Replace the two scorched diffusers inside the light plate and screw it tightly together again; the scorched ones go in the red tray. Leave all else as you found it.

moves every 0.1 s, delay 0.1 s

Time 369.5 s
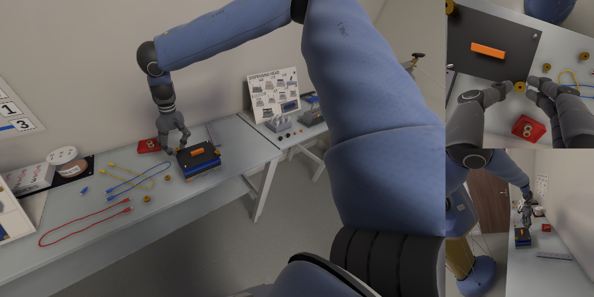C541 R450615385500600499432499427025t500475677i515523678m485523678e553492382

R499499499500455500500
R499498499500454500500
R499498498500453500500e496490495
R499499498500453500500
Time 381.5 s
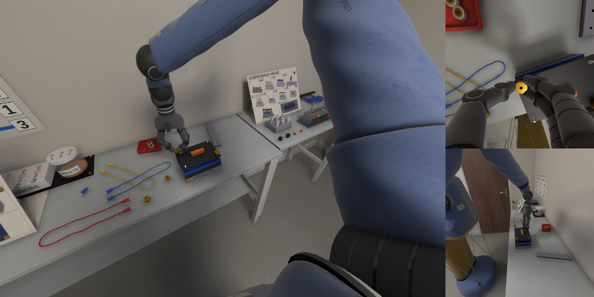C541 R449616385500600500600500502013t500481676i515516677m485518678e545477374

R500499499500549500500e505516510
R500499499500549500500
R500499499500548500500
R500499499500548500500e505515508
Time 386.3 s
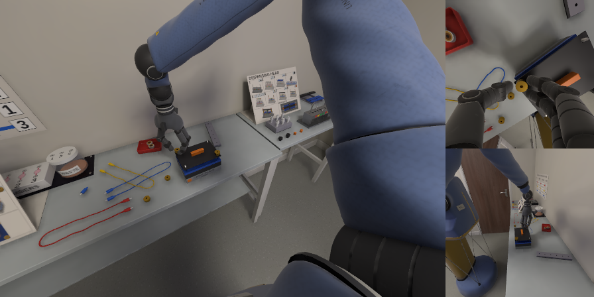C541 R449615385501600500600499490025t500476677i515523678m485523678e543474372

R500498497500451500500e493488491
R501499497500451500500
R500499498500451500500e492488490
R500499498500451500500
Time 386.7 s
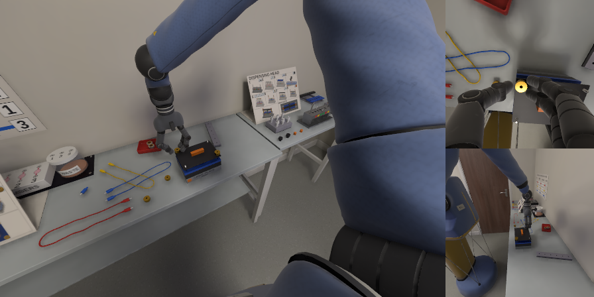C541 R450615384501600501579499562025t500476677i515523678m485523678e540468367

R500498498500452500500
R501498499500452500500e492489490
R501499499500451500500
R501498499500459500500
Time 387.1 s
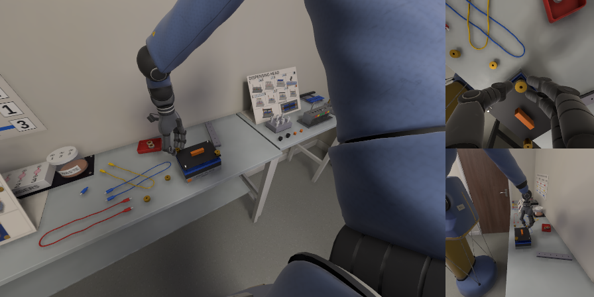C541 R450616384500600501515499599025t500476677i515523678m485523678e536462362

R500498498500479500500
R499499498500494500500
R500499499
hold
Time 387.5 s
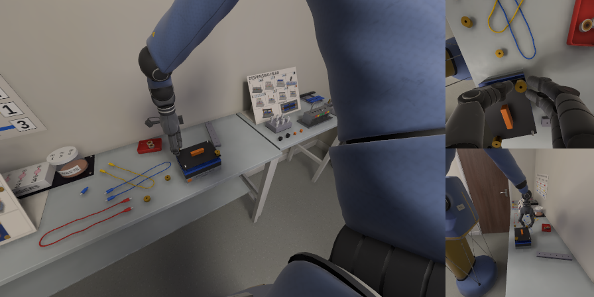C541 R450615384500600501477499597025t500476677i515523678m485523678e535459359

R500499498500501500500t500505500i500495500m500494500
R499500498500502500500
R499500498500502500500t500505500e504510509
R499500498500502500500t500505500i500495500m500494500e508513512
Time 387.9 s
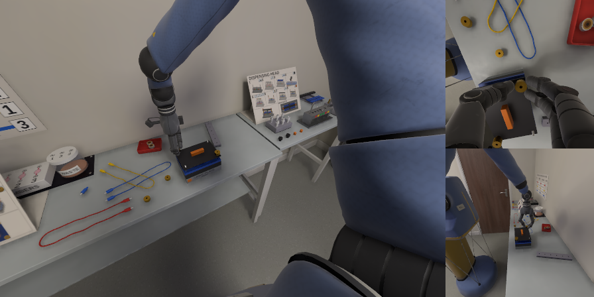C541 R450616384500600501478499598018t500479677i515520678m485520678e535459360

R500500499500502500500t500500499i500495500m500499499e507512511
R499499499500502500500t500501500i500499500m500498499e506511510
R499499498500510500500t500505498i500498499m500496498e512519517
R498500498500528500500t500509497i500497498m500493498e524541534
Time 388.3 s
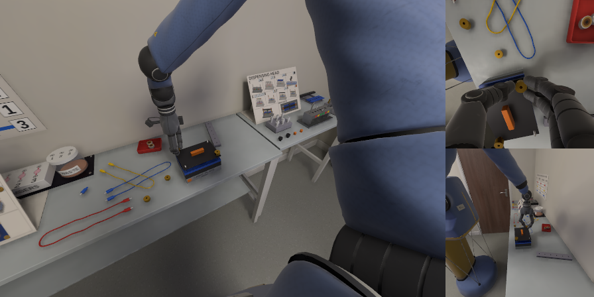C541 R450616384500600500481500598016t500480677i515517678m485519679e538463363

R499500499500543500500t500509497i500495498m500491497e525549537
R499500500500549500500t500508497i500494498m500489497
R498499499500550499500t500510496
R498499498500549499500m500491497
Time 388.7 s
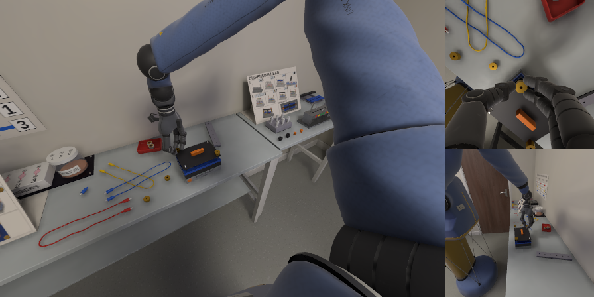C541 R449616384499600500537500593013t500481677i515516677m485518678e547479375

R499499499501549500500
R500499499501549500500t500509497m500490496e504515508
R500499499500549500500
R499499499500548500500e503514508
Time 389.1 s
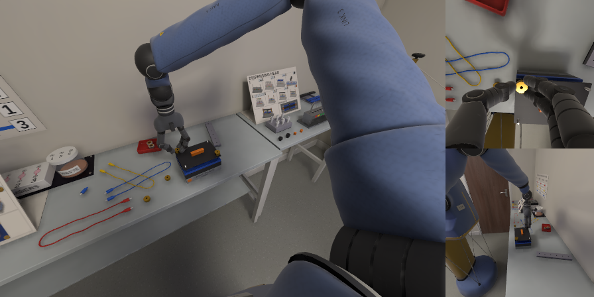C541 R449616384500600501591499542013t500482676i515516678m485518679e549485379

R500499499500548500500
R500499499500548500500
R500500498500546500500e502509504
R500499498500544500500e499502501
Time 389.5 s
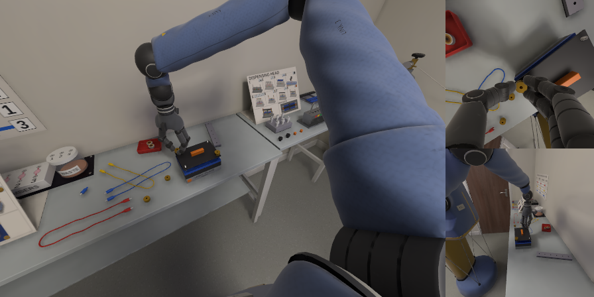C541 R450616385500600500595500469013t500482677i515516678m485518678e551491382

R500499498500544500500
R499499498500545500500e503513506
R500499498500546500500
R500499498500547500500e503513505
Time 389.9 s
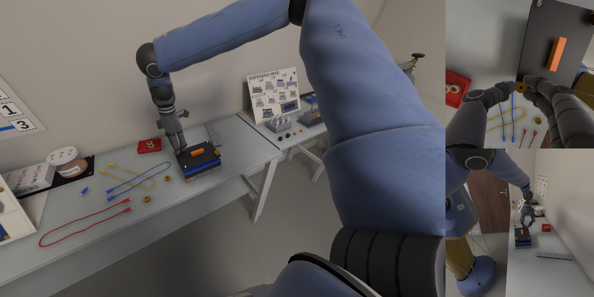C541 R450616385500600500554500416013t500482677i515516678m485518678e552494383

R500499498500547500500
R499499497500546500500
R499500497500546500500e502511505
R499499498500546500500
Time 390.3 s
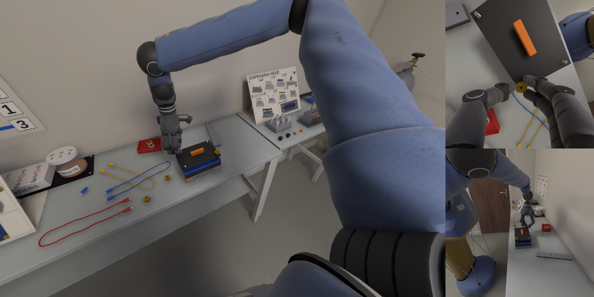C541 R450616385500600499485499401013t500481677i515515678m485518678e554499386

R499499497500547500500
R499500497500547500500e504513505
R499499497500546500500
R499499497500546500500
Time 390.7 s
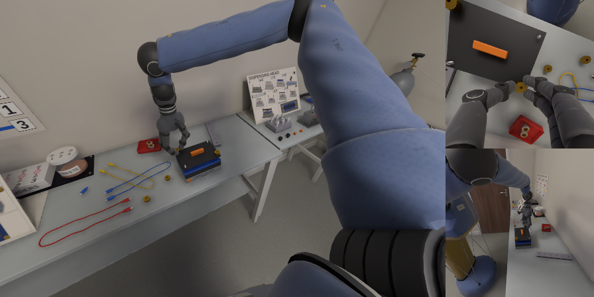C541 R451616385500600499423499436013t500481677i515515677m485518678e555503387

R499500497500546500500e502511504
R499499497500546500500
R499499497500545500500
R499500498500544500500e500500500
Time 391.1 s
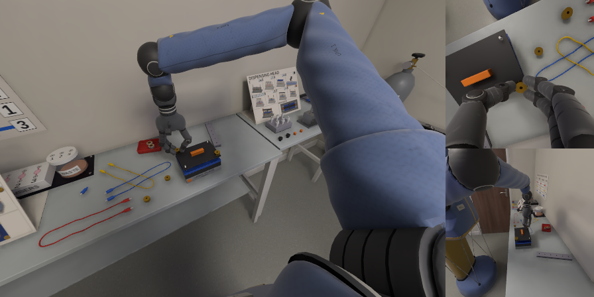C541 R451616384499600500400499502013t500481677i515515677m485518678e556508389

R499499498501544500500e498488496
R498499497501545500500
R498499498500540500500t500506498i500497499m500494499e500504501
R499499499500521500500t500501500i500499500m500498500e500498499
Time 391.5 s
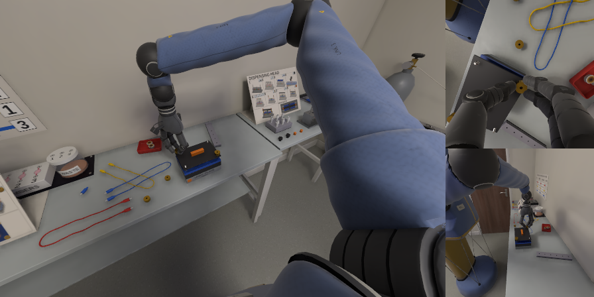C541 R450616384500600501424499565013t500482677i515515678m485518678e556507389

Rt500499500i500501500m500501500e499491497
R500498498500498500500t500497500i500503500m500502500e500489496
R500497499500491500500t500496500i500504500m500503500e501490496
R500497500500475500500t500496500i500504500m500503500
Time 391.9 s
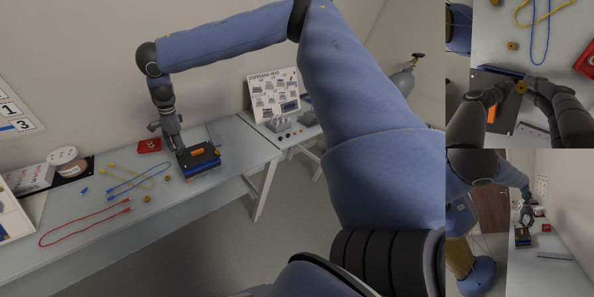C541 R450616384500600500437500577016t500480677i515517678m485520679e555503387

R500497500500460500500t500497500i500504500m500503499e501492497
R500498499500454500500i500503500m500501499
R500498499500453500500e500491497
R500499500500453500500i500502500
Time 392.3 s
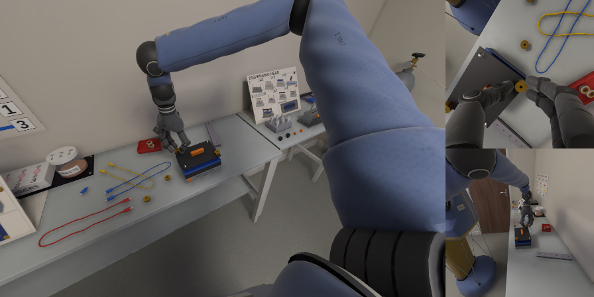C541 R451615384500600500406500534024t500476677i515521678m485523678e555498385

R500499500500453500500i500501500e498491496
R499499500500454500500
R499498500500456500500e496490495
R499499500500457500500e497496498
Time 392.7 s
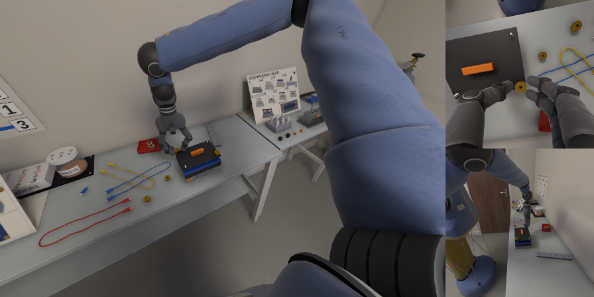C541 R451615385499600500407499464024t500476677i515523678m485523678e554494383

R499498500500456500500
R499498500500454500500
R499498499500453500500
R498499499500454500500
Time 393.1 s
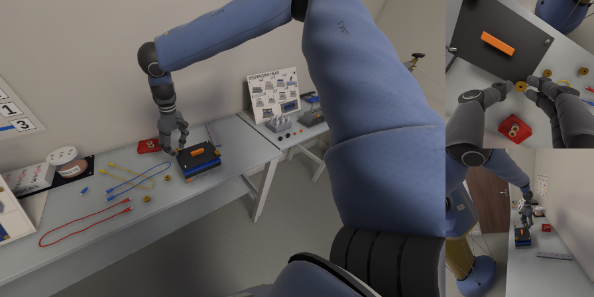C541 R450615385500600499451499413024t500476677i515523678m485523678e553491382

R498499499500454500500e493490495
R498499498500453500500
R499498498501453500500
R499499498501453500500e494488493
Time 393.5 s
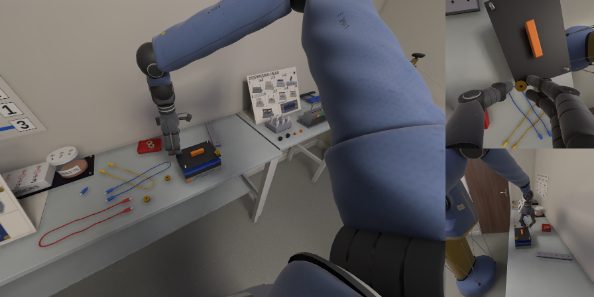C541 R450616385500600499521499402024t500476677i515523678m485523678e550486380

R499498499500452500500
R498498498500451500500e493488492
R499499498500451500500
R499498498500451500500e493488492
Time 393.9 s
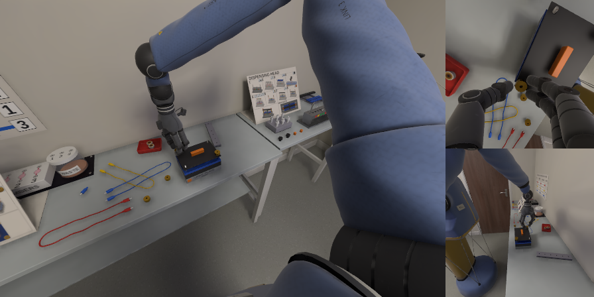C541 R450616385501600500582499443024t500476677i515523678m485523678e547480376

R499498498500451500500
R499498497500452500500
R499498497500452500500e493488491
R500499498500451500500
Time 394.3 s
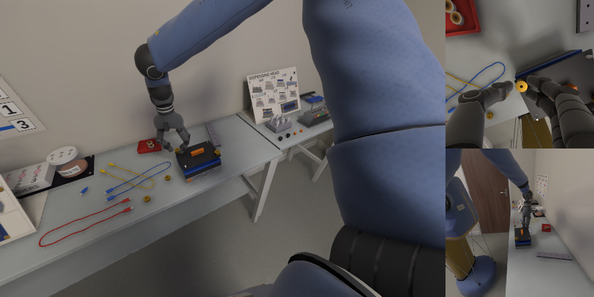C541 R449615384501600500599499514024t500476677i515523678m485523678e544474372

R500498497500451500500e493488491
R501499497500451500500
R501499498500451500500e493488490
R500499498500451500500
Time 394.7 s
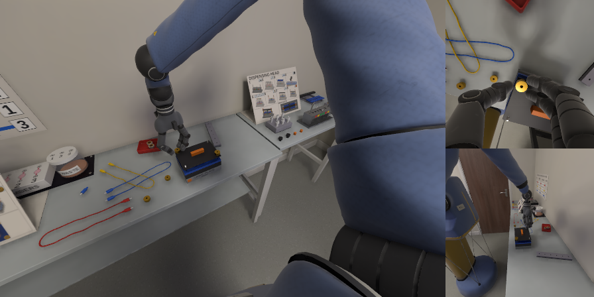C541 R450615384501600501562499578024t500476677i515523678m485523678e540468367

R500498499500452500500
R501498499500452500500e492489490
R501498499500463500500
R500498499500483500500
